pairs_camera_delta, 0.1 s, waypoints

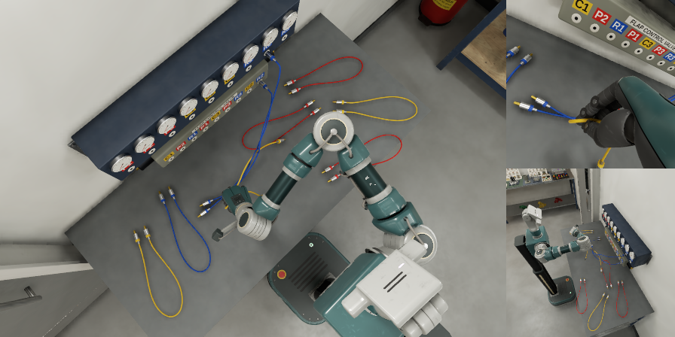R -73 117 1153, -9 26 96, -44 -88 20, 0, tips 16 47 122, 27 48 125, 5 43 122, -10 43 56, -22 42 51. Base. Camera 1322, 0 -22 -97

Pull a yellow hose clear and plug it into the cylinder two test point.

position x=-21 y=+52 z=-14 rotation rx=+0.1 ry=-0.4 rz=+0.0 thumb thumb_x=+2 thumb_y=+21 thumb_z=-12 index index_x=-6 index_y=-11 index_z=-5 middle middle_x=-1 middle_y=-7 middle_z=-5 ring ring_x=+0 ring_y=+0 ring_z=+0 little little_x=+0 little_y=+0 little_z=+0 | base forward=+0 left=-1 turn_left=+0.0
